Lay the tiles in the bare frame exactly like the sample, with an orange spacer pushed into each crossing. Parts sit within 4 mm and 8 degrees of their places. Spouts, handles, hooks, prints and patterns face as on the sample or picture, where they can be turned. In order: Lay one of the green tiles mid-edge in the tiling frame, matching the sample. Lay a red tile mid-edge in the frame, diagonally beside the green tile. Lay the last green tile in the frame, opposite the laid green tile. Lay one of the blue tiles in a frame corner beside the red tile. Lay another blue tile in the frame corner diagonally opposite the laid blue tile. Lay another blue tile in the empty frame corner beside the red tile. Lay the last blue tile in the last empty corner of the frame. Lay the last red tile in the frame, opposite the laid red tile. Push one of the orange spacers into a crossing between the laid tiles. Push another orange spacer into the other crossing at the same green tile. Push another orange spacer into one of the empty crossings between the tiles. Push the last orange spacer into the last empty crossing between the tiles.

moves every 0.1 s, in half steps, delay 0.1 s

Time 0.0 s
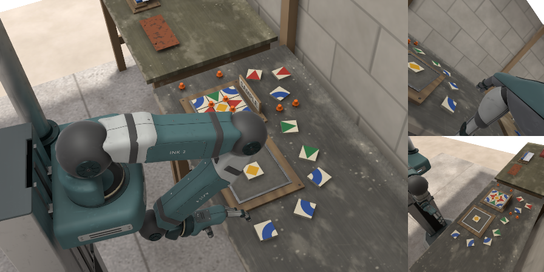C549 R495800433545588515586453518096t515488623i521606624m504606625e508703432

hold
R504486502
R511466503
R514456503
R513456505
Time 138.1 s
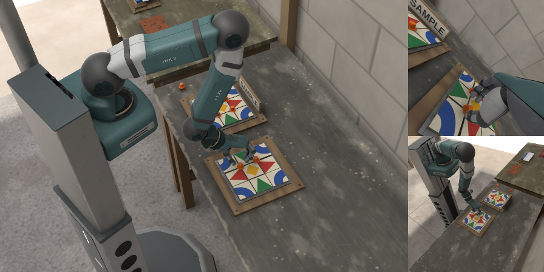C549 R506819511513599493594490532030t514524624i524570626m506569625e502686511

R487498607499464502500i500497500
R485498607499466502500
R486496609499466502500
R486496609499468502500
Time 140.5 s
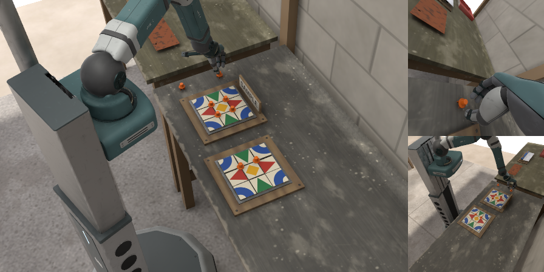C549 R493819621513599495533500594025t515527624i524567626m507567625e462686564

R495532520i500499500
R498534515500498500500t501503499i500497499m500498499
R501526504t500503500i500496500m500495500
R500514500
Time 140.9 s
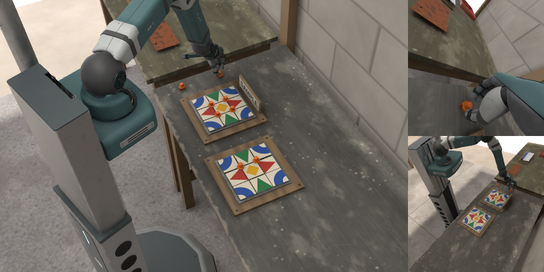C549 R493824624513599495532500595023t515528624i524566625m507567625e462692565

R500506500t500502501i500496501m500496501
Rt500503500i500495500m500495500
Rt500504500i500494500m500495500
Rt500504500i500493499m500494500
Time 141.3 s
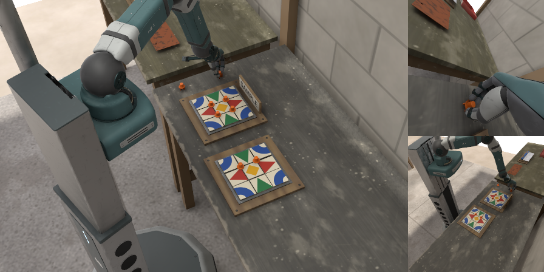C549 R493826624513599495532500595015t515531624i524561626m507561626e462694566

Rt500504500i500494500m500495500
Rt500499500i500495500m500494500
Rt500503499i499498499m499499499
Rt501508497i499498498m499498498
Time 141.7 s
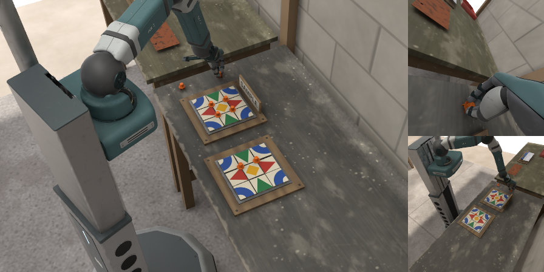C549 R493826624513599496532500595008t515531625i524554626m507555626e462694566

Rt501514496i499497498m499497497
Rt501512497
R500500500501502502500t501510497i499495498
R502500499503510505500t500508498m500495498
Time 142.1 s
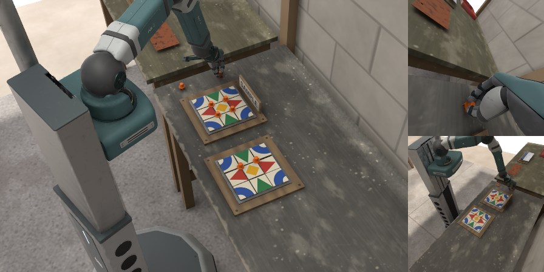C549 R493826624513599496532500595005t515535624i524555626m506556625e462694566

R504502499505518511500i498494498
R504502499507528519500
R503502497510534522500
R505502497514538523500
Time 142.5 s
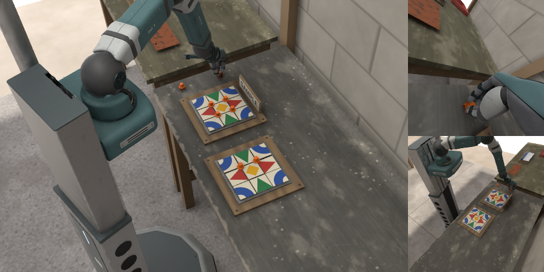C549 R493827624504600498544500590006t515534624i524555625m506555625e463694565

R505502495514536521500
R503502495513528517500
R501500498509518510500
R500488500503506503500
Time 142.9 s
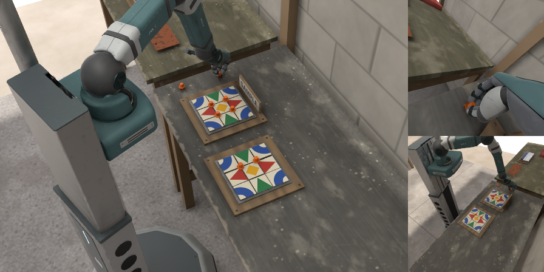C549 R493827624490599509565500576006t515534624i524555625m506555625e464694564

R499476502497494497500
R499468502494484491500t501507498i499497499m500498499
R499468502490476486500
R499476502491478488500
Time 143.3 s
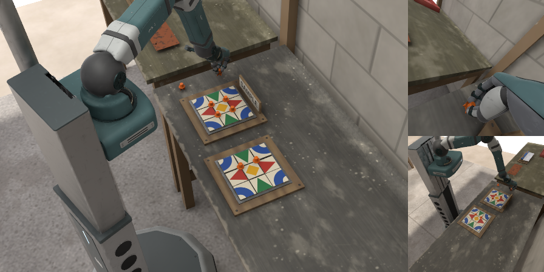C549 R493822624491599508563500577006t515534624i524555625m506555625e464690564

R499482502492484492500
hold
R500496500499496498500
hold
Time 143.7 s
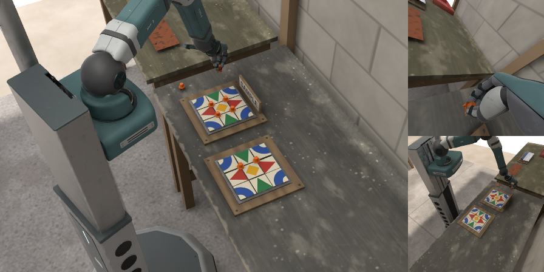C549 R493818624497600501553500585006t515534624i523555626m506556625e463687564

R500500500500500500500
R501500496
R504500478500502500500
R511498456501504498500
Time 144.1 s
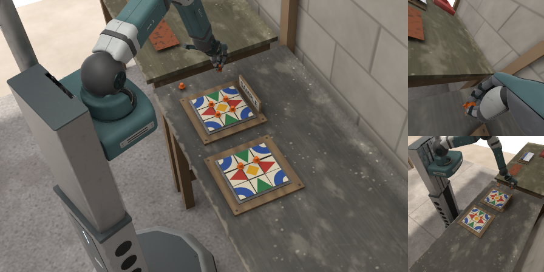C549 R493818623498600501553500585006t515534624i523555626m506556625e463686563

R516496429503506495500
R521494409502508493500
R526488402502508491500
R527482400502510491500t500507498i499496498
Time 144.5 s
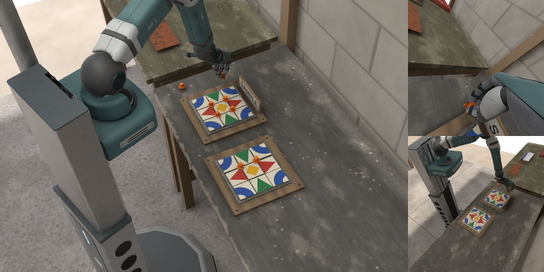C549 R496817610501600503557497582006t515534624i523555626m506556625e467682560

R525480398500512494500t500508498i499495498m500497499
R525484400500512492500t500509497m500496498
R527490400500512492500
R528498397500514492500
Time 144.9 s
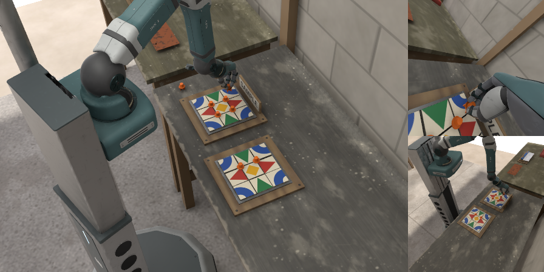C549 R502813586509600504563491577006t515535624i524555625m506556625e476675550

R526504398500516492500
R526510398500516492500
R526516398498518492500
R526516398498518492500
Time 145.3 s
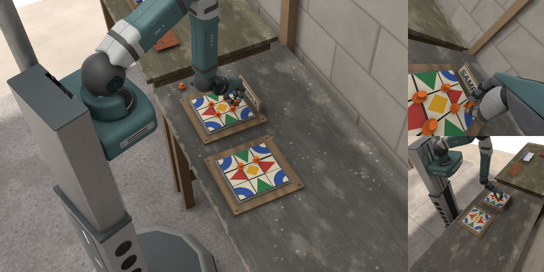C549 R508814564515599503572487569005t515535624i524555625m506556625e485678540

R526512398497518490500
R526504398497520490500
R526500396498522492500
R528496395495522491500
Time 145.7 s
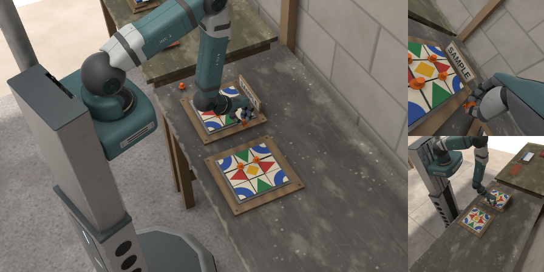C549 R513816542521598499580483558005t515535624i524555625m506556625e495682528

R526494398495522491500
R526490398495522491500
R526488398494524493500
R526490398494524493500
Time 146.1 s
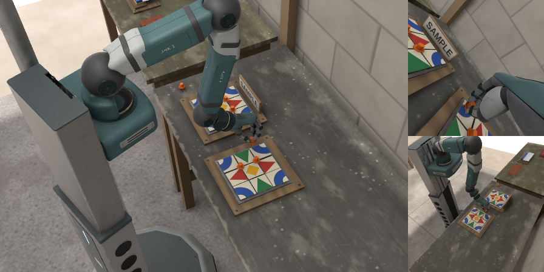C549 R519814520527596492587479544005t515535624i524555625m506556625e500683511

R524500403494522493500
R522514411494520493500
R515526440497514495500
R507532471
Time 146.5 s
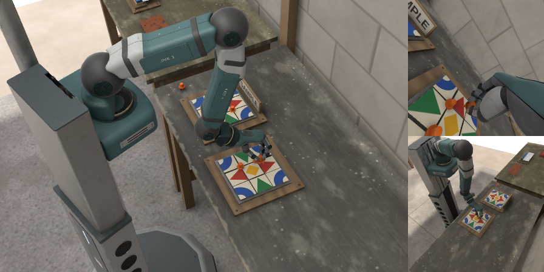C549 R524815503529595485592477532005t515535624i524555625m506556625e503685500

R501522489498502499500
hold
hold
hold
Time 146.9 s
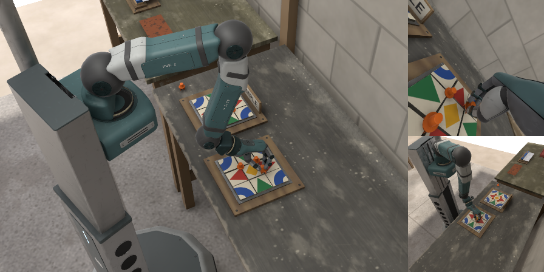C549 R524819499530594483592476530005t515535624i524555625m506556625e505690497

R500504500
R500506500
R502506499
R500506500
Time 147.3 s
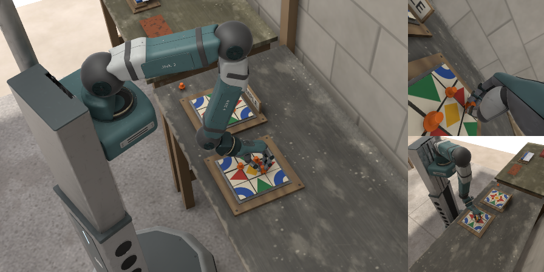C549 R524820499530594483592476530005t515535624i524555625m506556625e505691497

R498506501
hold
R501502498
R503504495499500502500
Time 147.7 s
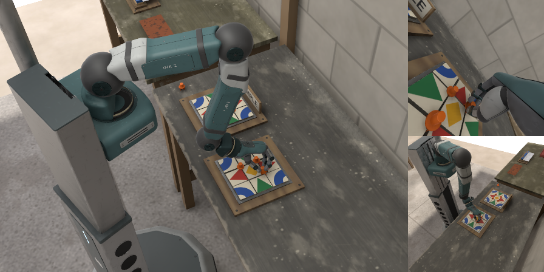C549 R525821499530594483592476530005t515535624i524555625m506556625e505692497

R505504497498500509500
R506504498500500515500
R508508498499500519500
R508510498499500519500
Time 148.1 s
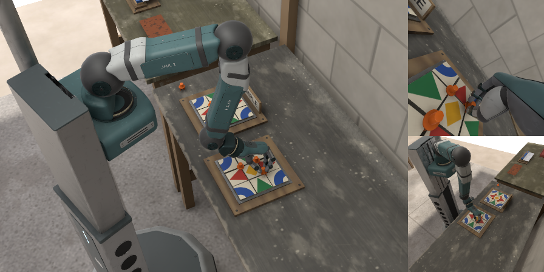C549 R525822498523596482594483530005t515535624i524555625m506556625e504688496

R506512498500502516500
R505514497499502513500
R503512497500500506500
hold
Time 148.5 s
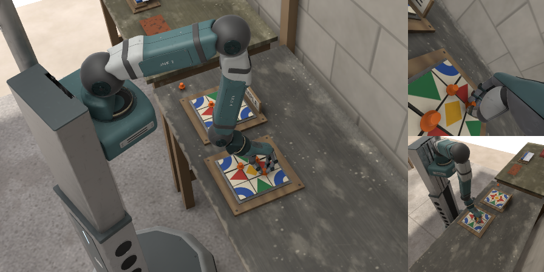C549 R526824498513598482595493529005t515535624i524555625m506556625e504686496

hold
hold
R499506498t500506498m500498499
R501508496t500505499i499496499m500498500
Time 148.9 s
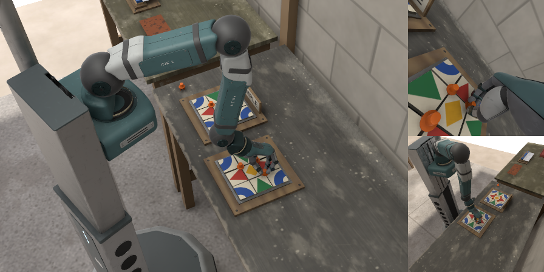C549 R526824498513598482595493529005t515535624i524555625m506556625e504686496

R501510496t500504499i499497499m500499500
Rt500502500
R499508498t500501500i500499500m500500499
R498506499t500500499i500501500m500501500
R498504499t500498500i500504500m500503500
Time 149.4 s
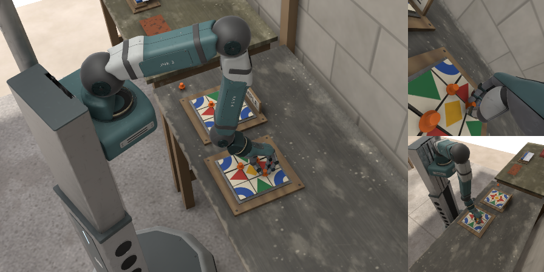C549 R527824498513597482595493529007t515533624i524555625m506557625e504686496

R498500501t500496500i500505500m500505500
R497482503t500492500i501512500m500510499
R491462513500496500500t500495500i500510500
R472468543502490501500i500506500m500505500
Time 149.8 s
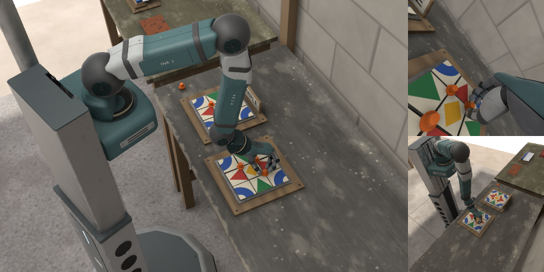C549 R526820499513598482595493530024t515527624i524566625m506566625e503682497

R453486571503484503500
R446496585503480503500
R443500590505478503500
R443500590505476503500
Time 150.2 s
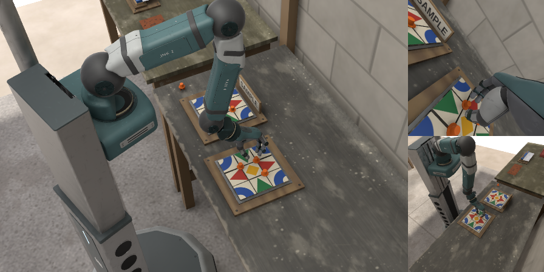C549 R516818513513598486591494542025t515527624i524567625m506567625e501681507

R443498590503474503500
R442498592503474505500
R442498594505474505500
R442498592505474503500
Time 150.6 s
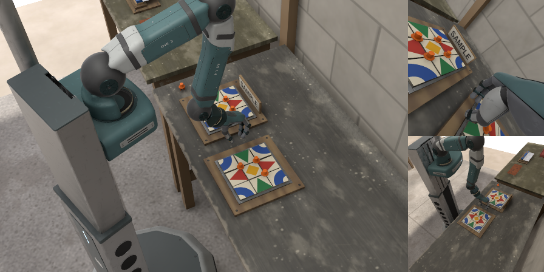C549 R504818532512599491581495558025t515527624i524567625m506567625e496681524

R442498592503472505500
R442498592502472506500
R442498592503474505500
R440498593503474505500
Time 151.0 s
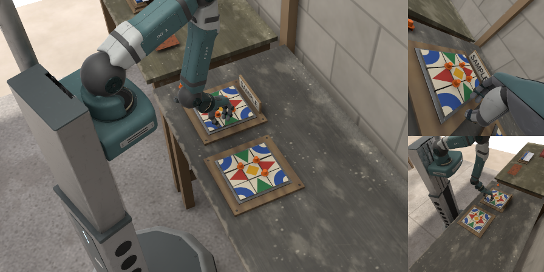C549 R492818552511599495568497573025t515527624i524567625m506567625e486680541

R442498592503474505500
R441498590502476506500
R439498591502476506500
R440496593502478506500
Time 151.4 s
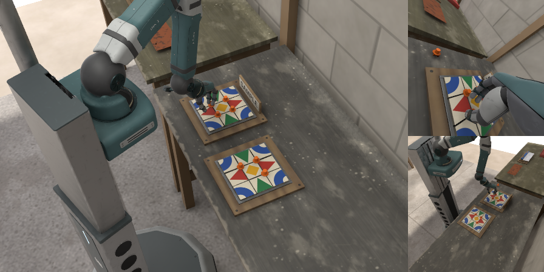C549 R480817571508600498553498585025t515527624i524567625m506567625e472678554

R442496592502480506500
R441498590502480506500
R441498588501482504500
R441496588501484504500
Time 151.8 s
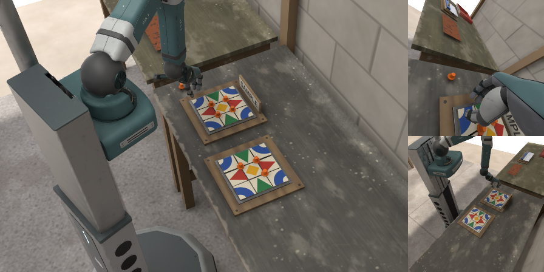C549 R467817591505600499540499592025t515527624i524567625m506567625e458676562

R446498583501486504500
R460510558501490504500
R477520531
R491514513501498502500
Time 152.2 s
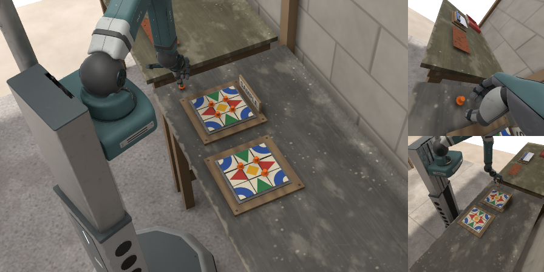C549 R458818606502600499531500595025t515527624i524567625m506567625e448677567

R497506503
R498500501
hold
R500500500
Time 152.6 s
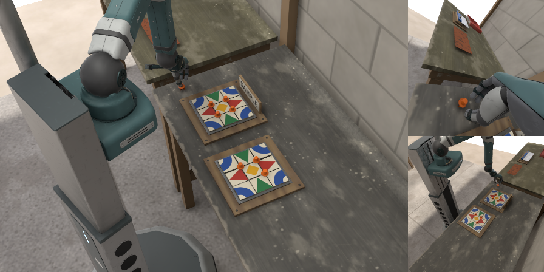C549 R457819607502600499531500595025t515527624i524567625m506567625e447679568

R501504502503510505500
R501508504507520512500
R502512506510530520500
R502514508513538526500
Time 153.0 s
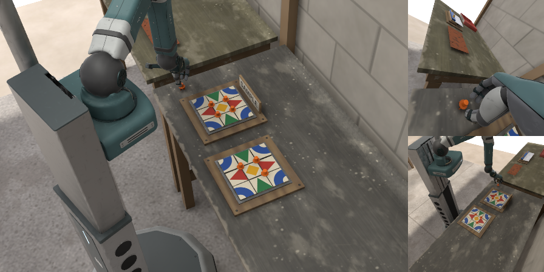C549 R457821608493600504543499590025t515527624i524567625m506567625e448681569

R500516508513534524500
R498518507509524518500
R497520505505514509500t501503500i500499500m500499500
R497518503503504503500i500496500m500496500
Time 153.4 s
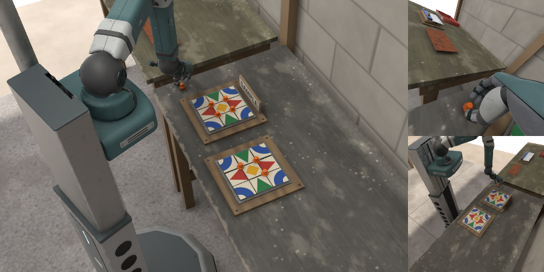C549 R456825610481597514560501580025t515527624i524567625m506567625e449686570

R498512501t500504500i500496500m500496500
R500506500t500501500i500499500m500499500
Rt500505499i500499499m500499499
Rt500503500i500496500m500496500
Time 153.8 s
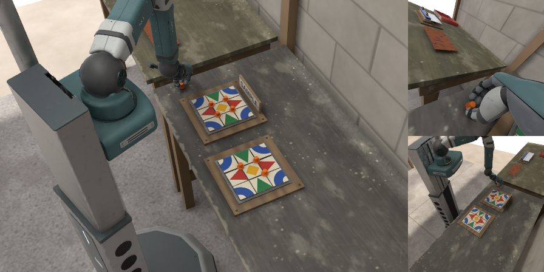C549 R456826610481597514560500580019t515531624i524564625m506564625e449688570

Rt500502501
Rt500501501
Rt500503500i500496500m500496500
Rt500505500i500495500m500496500
